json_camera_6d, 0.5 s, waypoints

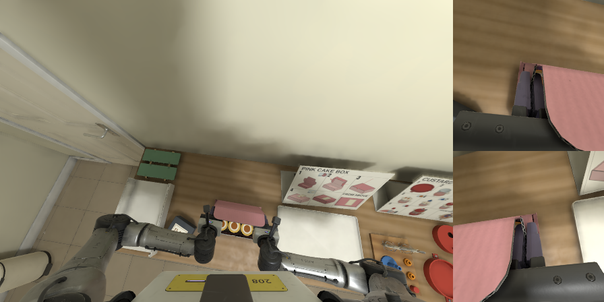R 164 311 680, 10 -36 93, 99 14 -6, 2. L -57 278 692, 11 -36 93, 99 15 -6, 2. Base. Head 0 69. Camera 932, 0 -36 -93
{"right": {"position": [0.164, 0.311, 0.680], "rotation": [0.111, -0.923, -0.368, 0.988, 0.141, -0.055], "gripper": 0.002}, "left": {"position": [-0.057, 0.278, 0.692], "rotation": [0.122, -0.922, -0.368, 0.986, 0.154, -0.060], "gripper": 0.002}, "base": [0.000, 0.000, 0.000], "head": [-0.001, 1.200]}

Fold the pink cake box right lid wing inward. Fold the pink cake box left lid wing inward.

{"right": {"position": [0.158, 0.356, 0.693], "rotation": [0.101, -0.737, -0.668, 0.982, 0.183, -0.054], "gripper": 0.000}, "left": {"position": [-0.063, 0.323, 0.706], "rotation": [0.042, -0.747, -0.664, 0.992, 0.111, -0.062], "gripper": 0.000}, "base": [0.000, 0.000, 0.000], "head": [-0.001, 1.200]}
